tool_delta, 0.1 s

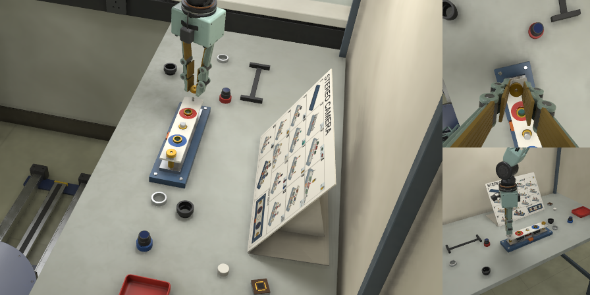R -4 931 1291, 0 100 1, 85 1 -53, 25. Base. Camera 1851, 5 67 74, 100 -8 0

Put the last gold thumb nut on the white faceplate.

R497499506499498499475 B500500500
